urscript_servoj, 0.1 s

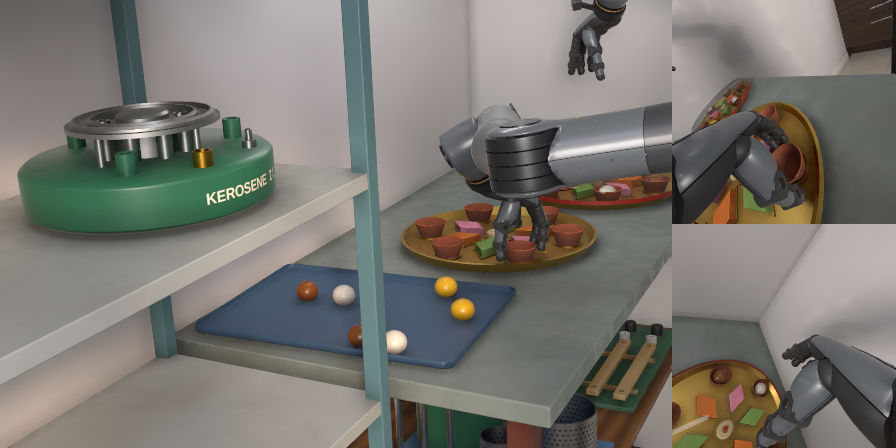R joints 67 79 -41 64 -117 82 -143, 657 -489 248, -1 1 -100, 77 -64 -2, 96, tips 17 -13 122, 29 106 123, 6 107 125, -18 107 121. L joints 69 54 -68 100 113 -62 -55, 527 44 30, 1 0 -100, 27 96 0, 67, tips 17 -5 123, 27 -88 125, 6 -89 125, -13 -40 66. Torso joints 606. Base. Camera -270 1459 568, 62 -73 -29, -77 -63 -7
servoj([1.1779, 1.3742, -0.7225, 1.1164, -2.0499, 1.4392, -2.4892]) # right
rq_move(0) # right
set_thumb([0.017, -0.013, 0.122]) # right
set_index([0.029, 0.106, 0.123]) # right
set_middle([0.006, 0.107, 0.125]) # right
set_ring([-0.018, 0.107, 0.121]) # right
servoj([1.1986, 0.9409, -1.1908, 1.7436, 1.9655, -1.0847, -0.9562]) # left
rq_move(77) # left
set_thumb([0.017, -0.005, 0.123]) # left
set_index([0.027, -0.088, 0.125]) # left
set_middle([0.006, -0.089, 0.125]) # left
set_ring([-0.013, -0.040, 0.066]) # left
set_torso([0.606])
set_base([0.000, 0.000, 0.0000])

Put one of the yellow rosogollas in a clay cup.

servoj([1.2014, 0.9422, -1.1882, 1.7447, 1.9674, -1.0879, -0.9537]) # left
rq_move(76) # left
set_index([0.027, -0.089, 0.125]) # left
set_base([0.000, 0.000, 0.0002])
